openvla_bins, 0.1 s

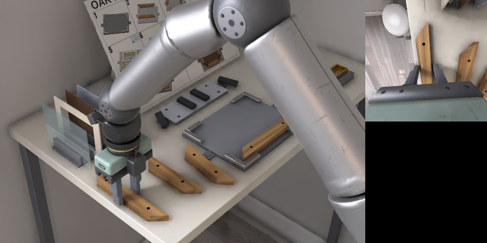R -114 145 1137, -1 80 60, 67 -44 60, 38. Camera 1665, 0 -80 -60

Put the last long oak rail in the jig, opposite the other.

128 128 128 128 128 128 0
